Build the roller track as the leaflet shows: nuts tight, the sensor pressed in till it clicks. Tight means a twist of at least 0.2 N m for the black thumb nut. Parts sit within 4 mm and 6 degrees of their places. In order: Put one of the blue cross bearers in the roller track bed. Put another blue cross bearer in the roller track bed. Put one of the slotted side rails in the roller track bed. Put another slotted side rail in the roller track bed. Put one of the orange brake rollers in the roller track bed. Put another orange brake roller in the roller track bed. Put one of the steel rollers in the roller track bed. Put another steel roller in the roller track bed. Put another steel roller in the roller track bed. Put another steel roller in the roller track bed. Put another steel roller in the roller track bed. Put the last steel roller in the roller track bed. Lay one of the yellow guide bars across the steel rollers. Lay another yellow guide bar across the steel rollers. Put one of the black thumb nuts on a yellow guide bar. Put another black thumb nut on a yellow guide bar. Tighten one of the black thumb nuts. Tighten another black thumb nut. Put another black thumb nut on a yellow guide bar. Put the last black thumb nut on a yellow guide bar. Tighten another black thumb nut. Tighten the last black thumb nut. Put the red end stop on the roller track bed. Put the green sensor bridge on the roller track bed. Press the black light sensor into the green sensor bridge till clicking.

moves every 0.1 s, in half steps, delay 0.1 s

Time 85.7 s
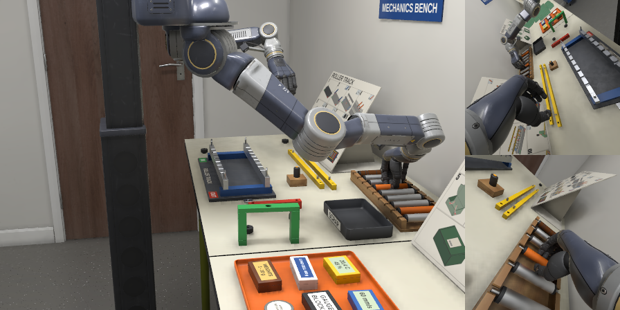C517 R606626589497599516487484598018t515529624i521562626m504561626r488560622l472562610e545573523 L535583687500600500468500595025t515474625i521433626m504433625r487432622l473431609e455541720

Rt500506499i500497499m500498499r500498499
Rt501513496i500494497m500495498r500497499
Rt501518495i500492497m500495498r500497499
Rt501516495m500495498
Rt501516495i499491498m500494498r501496499l501499500
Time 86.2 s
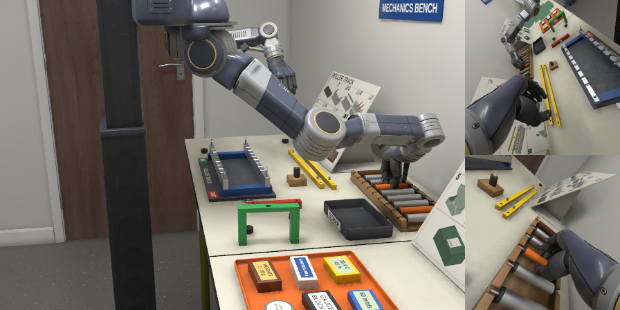C517 R606626589497599516487484598015t516531624i521561625m504561625r487559622l472558610e545573523 L535583687500600500468500595025t515474625i521433626m504433625r487432622l473431609e455541720

Re505488494
Re510478487
Re512474486
Re512474489
Re510478493
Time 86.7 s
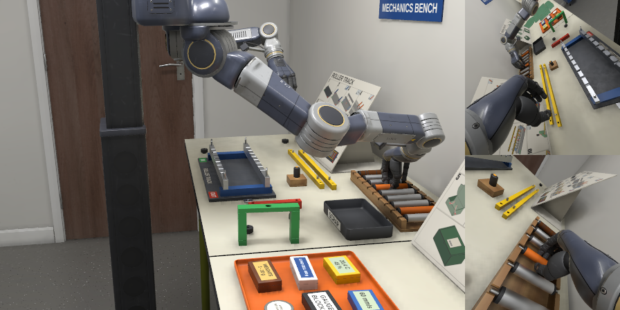C517 R606626589497599516487484598015t516531624i521561626m504560626r488559622l473557610e547568520 L535583687500600500468500595025t515474625i521433626m504433625r487432622l473431609e455541720

hold
hold
R499480498
R493458500
R470442510
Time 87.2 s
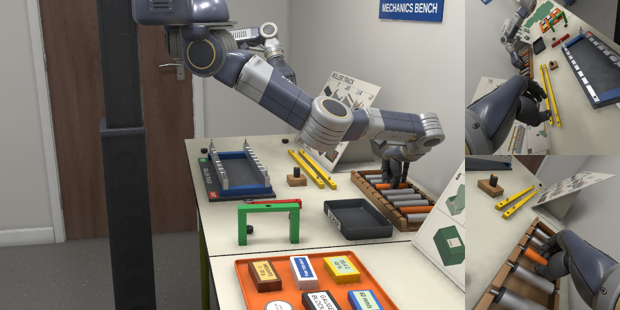C517 R606623589497599516487484598015t516531624i521561626m504560626r488558622l473557610e548566517 L536583687500600500468500595025t515474625i521433626m504433625r487432622l473431609e455541720

R442438523e485492459
R421450534e480498460
R408468541500498500500e476508468
R402484543e478514477
R399494542501498502500e478514481
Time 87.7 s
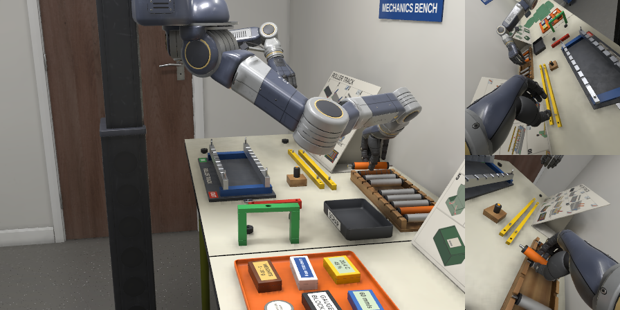C517 R587611597498599515486485598015t516531624i521561626m504560625r488558622l473557610e542567507 L535583687500600500468500595025t515474625i521433626m504433625r487432622l473431609e455541720

R399498538e478514484
R398498534t499516495e478514487
R395498526500498500500e476514485
R393498517e476514485
R393498510501498502500e474514482
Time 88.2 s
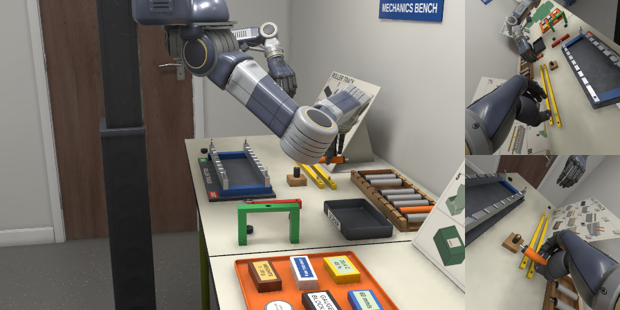C517 R558611606497599515485485598015t516531624i521561626m504560625r488558622l473557610e535570502 L535583687500600500468500595025t515474625i521433626m504433625r487432622l473431609e455541720

R392500503e473512480
R392500495500498500500e467512479
R393498490500498500500e464512479
R392498485501498502500e462512479
R394500484
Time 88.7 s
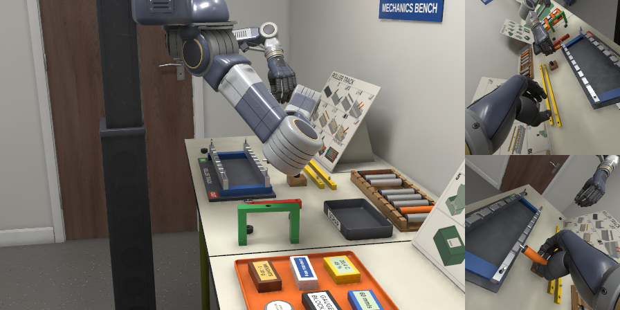C517 R528611606497599516484484597015t516531624i521561626m504560625r488558622l473557610e525574496 L535583687500600500468500595025t515474625i521433626m504433625r487432622l473431609e455541720

R398500484500498500500
R409502485500496500500
R436508490t498516495i500491497
R462514493
R482510496
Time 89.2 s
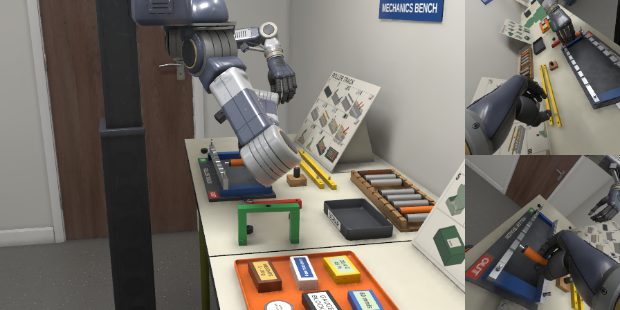C517 R506612603497599516482483597015t516531624i521561626m504560625r488558622l473557610e517577492 L535583687500600500468500595025t515474625i521433626m504433625r487432622l473431609e455541720

hold
R499500498
hold
hold
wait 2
R499500498
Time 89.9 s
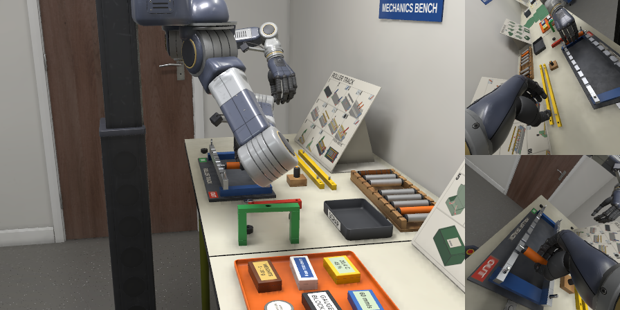C517 R504613602496599516482484597015t516531624i521561626m504560625r488558622l473557610e516577492 L535583687500600500468500595025t515474625i521433626m504433625r487432622l473431609e455541720

R500502497
hold
Rt498516495m501496499
hold
hold
R497500500500498500500
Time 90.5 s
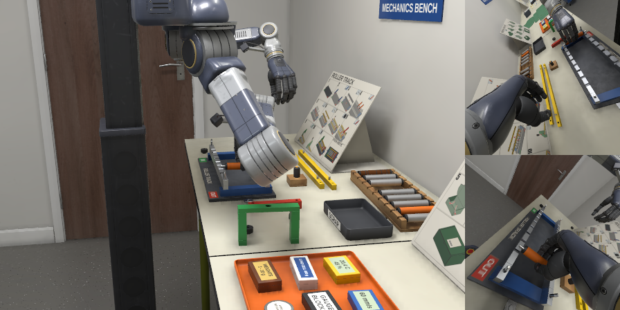C517 R505613602496599516482484597015t515531624i521561626m504560626r488558622l473557610e517576492 L535583687500600500468500595025t515474625i521433626m504433625r487432622l473431609e455541720

R499502498
R499502498500496497500
R499502498
R499502498500496500500
R499504498500496500500
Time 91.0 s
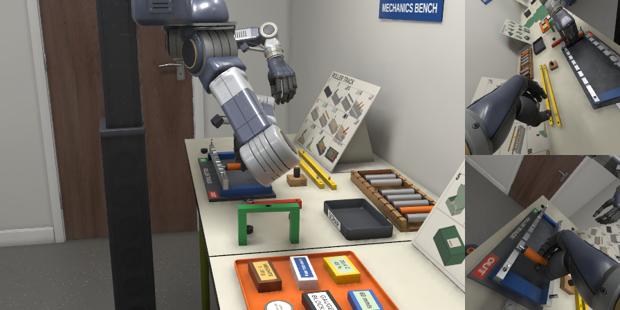C517 R505614602497599516479484596015t515531624i521561626m504560626r488558622l473557610e518576492 L535583687500600500468500595025t515474625i521433626m504433625r487432622l473431609e455541720

R499504498
R498506497500498500500
R499510498
R499512498
R499514498
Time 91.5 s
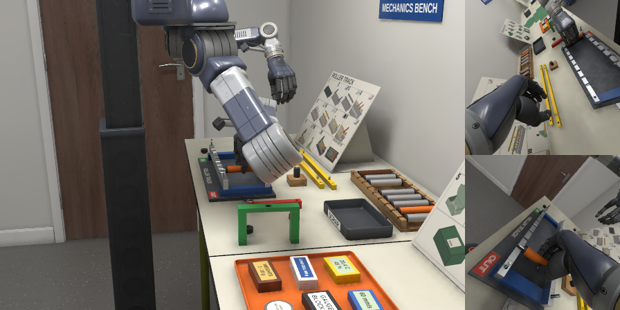C517 R505616602496599516477484596015t515531624i521561626m504560626r488558622l473557610e519575492 L535583687500600500468500595025t515474625i521433626m504433625r487432622l473431609e455541720

R499516498
hold
hold
R498500497
hold
hold
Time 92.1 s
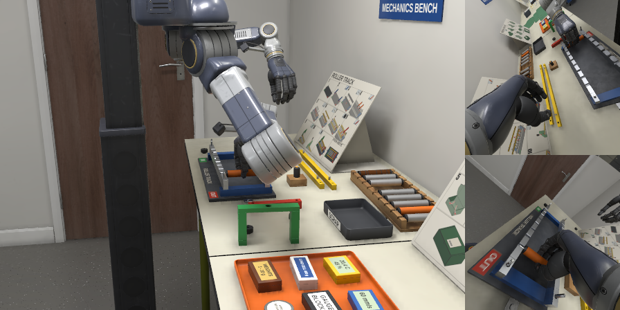C517 R505619602496599516477484596015t515531624i521561626m504560626r488558622l473557610e518575492 L535583687500600500468500595025t515474625i521433626m504433625r487432622l473431609e455541720

Rt499512496i500493497m500497498
Rt499504499i500498499m500499499r500499500
Rt500499500i500501500m500501500r500501500l500501500
Rt500498500i500502500m500502500r500502500l500503500
Rt500497500i500503500m500503500r500504500l500504500
Rt500497500i500503500m500503500l500504500
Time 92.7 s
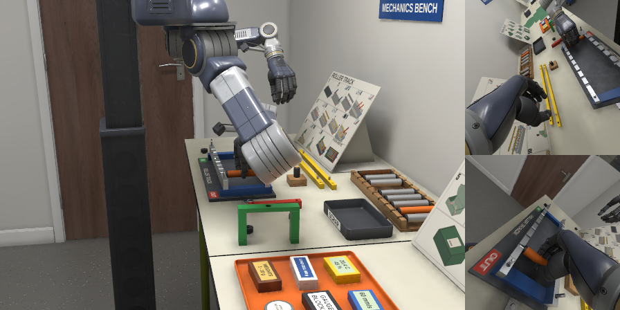C517 R505619602496599516477484596019t516529624i521563626m504562626r488560622l473559610e518575492 L535583687500600500468500595025t515474625i521433626m504433625r487432622l473431609e455541720

Rt500498500i500503500m500503500r500503500l500503500
Rt500501500m500503500r500505500l500508500
hold
Rt499501500
Ri500499500r500501499
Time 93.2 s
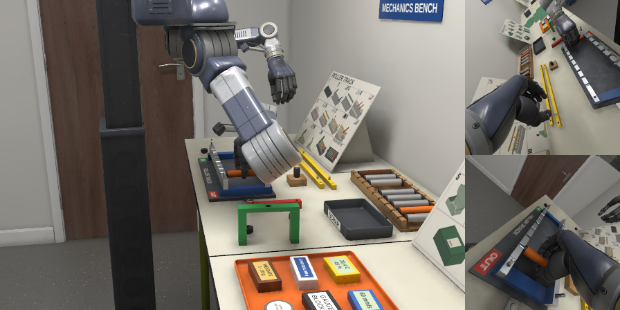C517 R505619602496599516477484596023t516528624i521566625m504566626r488566622l473568610e518575492 L535583687500600500468500595025t515474625i521433626m504433625r487432622l473431609e455541720

hold
Rm500499499
hold
Re538474504
Re576442508
Re586428516
Re578430524
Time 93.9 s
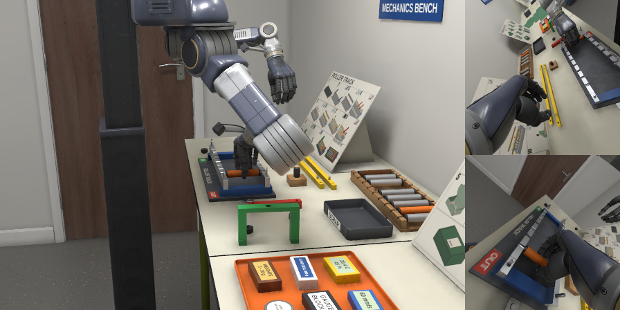C517 R505619602496599516477484596023t515528624i521565625m504565625r488566621l473569610e531565494 L535583687500600500468500595025t515474625i521433626m504433625r487432622l473431609e455541720

Re567436530
Re559440533
Re551444535
Re543448535
Re539450536
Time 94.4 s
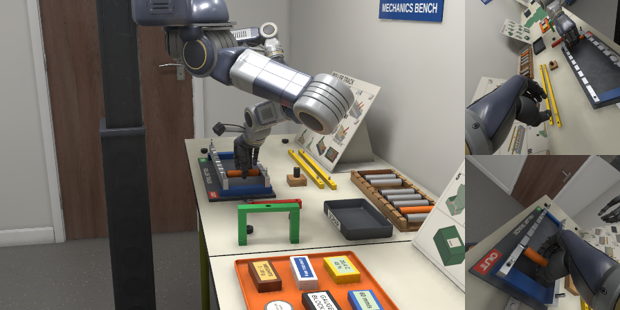C517 R505619602496599516477484596023t515528624i521565625m504565625r488566621l473569610e547549503 L535583687500600500468500595025t515474625i521433626m504433625r487432622l473431609e455541720

Re533456538
Re528460534
Re523464535
Re521466534
Re519468538
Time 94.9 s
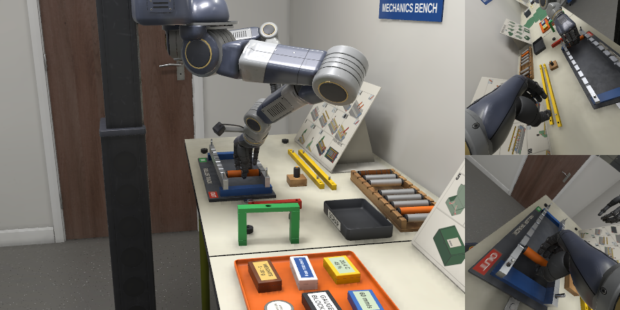C517 R505619602497599516477484596023t515528624i521565625m504565625r488566621l473569610e555538513 L535583687500600500468500595025t515474625i521433626m504433625r487432622l473431609e455541720

Re516470538
hold
hold
hold
hold
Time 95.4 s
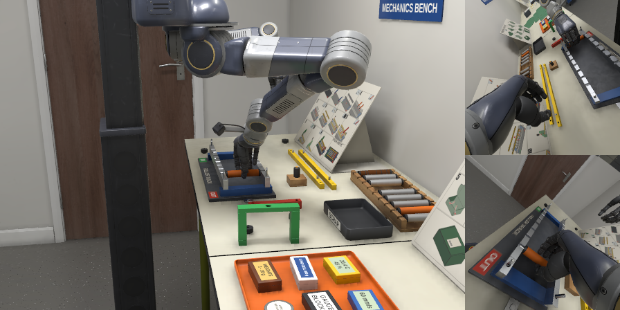C517 R505619602496599516477484596023t515528624i521565625m504565625r488566621l473569610e557534517 L535583687500600500468500595025t515474625i521433626m504433625r487432622l473431609e455542720

R500480497t500493500i500508500m500508500r500507500l500507500
R506462495500506500500
R517458490498518501500
R530462483495528504500
R537474475495532504500
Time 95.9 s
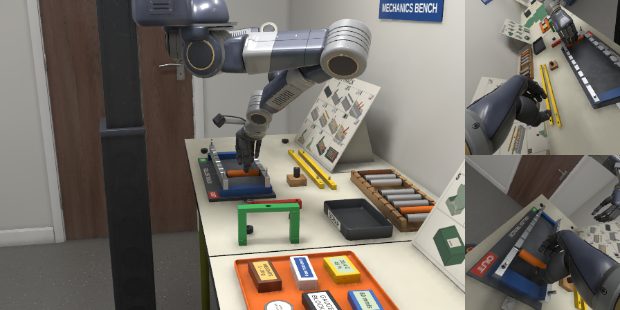C517 R508611601497599515487485598037t515521624i521573625m504573625r488573621l473575610e555524513 L535583687500600500468500595025t515474625i521433626m504433625r487432622l473431609e455542720

R539484476495536504500e478480457
R538490477496536505500e477490465
R539494479497536502500e481492467
R541496477495536504500e479496471
R541498477495536504500e481498474
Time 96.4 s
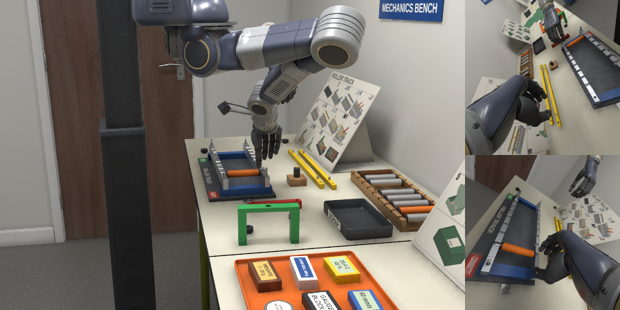C517 R519608595498599512521489597037t515521624i521573625m504573625r488573621l473575610e548521502 L535583687500600500468500595025t515474625i521433626m504433625r487432622l473431609e455541720

R539502476497536502500e482504479
R538502477497536502500e486504481
R539502479494536502500e490510483
R539502479494536502500e492510489
R538504477496536501500e494508492
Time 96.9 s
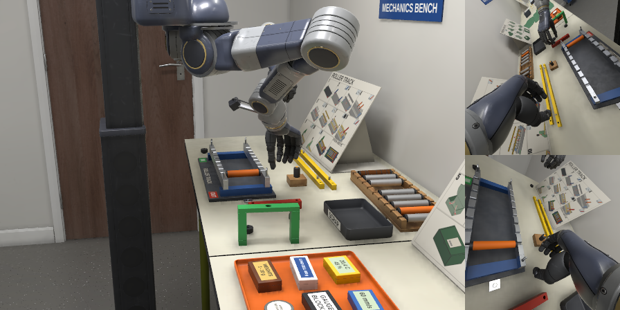C517 R531608589498600508554494584037t515521624i521573625m504573625r488573621l473575610e545523497 L535583687500600500468500595025t515474625i521433626m504433625r487432622l473431609e455541720

R541504477496536501500
R539504479496536501500
R538504477496536501500
R539502479496536501500
R539502479496536501500
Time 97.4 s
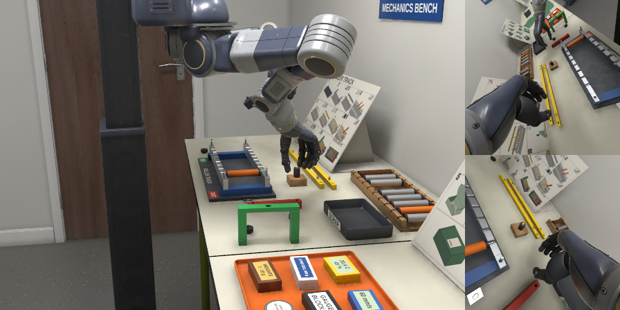C517 R542609582499600505580498561037t515521624i521573625m504573625r488573621l473575610e543526495 L535583687500600500468500595025t515474625i521433626m504433625r487432622l473431609e455541720

R539504479497536500500e506508505
R539504479497536500500e508508507
R539504479496536501500
R538504477494536499500
R538502477496536498500
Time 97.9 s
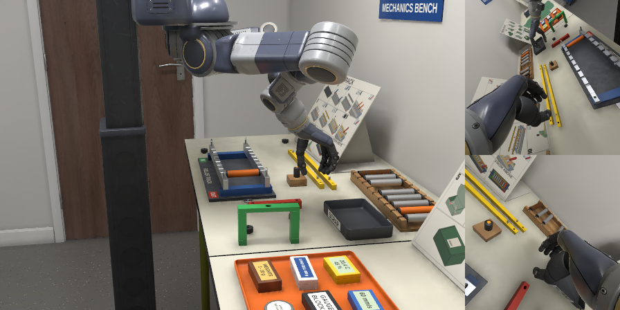C517 R554610577499600502596501529037t515521624i521573625m504573625r488573621l473575610e545530496 L535583687500600500468500595025t515474625i521433626m504433625r487432622l473431609e455541720

R539502479496536498500
R539504479496536498500e512514516
R539504479496536498500e513510518
R539504479494536499500e512512513
R539504479496536498500e511516514
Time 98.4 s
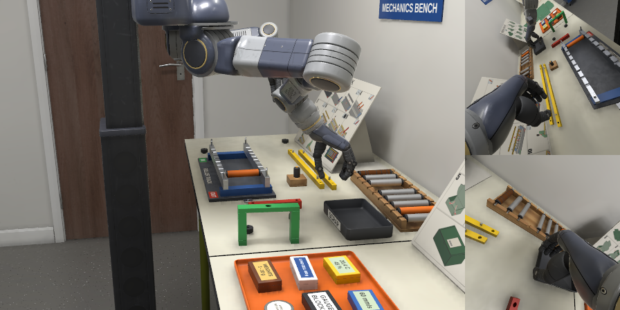C517 R565612571500600498600500494037t515521624i521573625m504573625r488573621l473575610e547534500 L536583687500600500468500595025t515474625i521433626m504433625r487432622l473431609e455541720

R539502476496536498500e510512513
R539502479496536498500e511512514
R539502479496536498500e510516517
R539504479498536497500e509516516
R539504479498536497500e510516520
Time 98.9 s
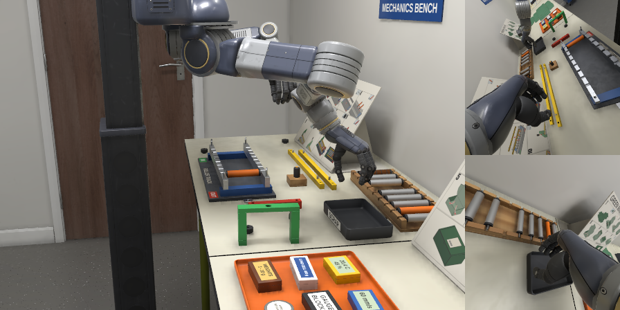C517 R577613564500600495592498460037t515521624i521573625m504573625r488573621l473575610e550538504 L535583687500600500468500595025t515474625i521433626m504433625r487432622l473431609e455541720

R538502477495536496500e512512523
R538502477495536496500e511514522
R541504477496536495500e510514520
R541504477496536495500e510512520
R539502479496536495500e511512524
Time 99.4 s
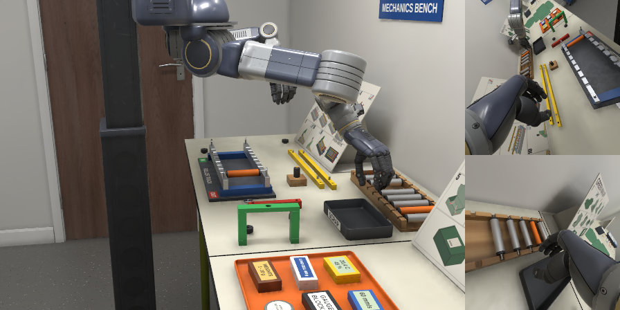C517 R588614559501600491572493431037t515521624i521573625m504573625r488573621l473575610e553542509 L535583687500600500468500595025t515474625i521433626m504433625r487432622l473431609e455541720

R539502479496536495500e511512524
R538504477496536495500e510514527
R538504477496536495500e510512527
R539502479498536494500e511512532
R539504479498534494500e510510530
